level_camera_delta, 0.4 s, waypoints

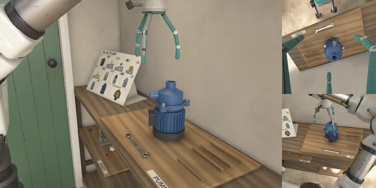R 42 121 788, 0 100 0, 38 0 93, 165, tips 0 -89 199, 77 44 200, -77 45 200. Camera 460, 0 31 95, 100 -1 0

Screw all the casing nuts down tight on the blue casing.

done
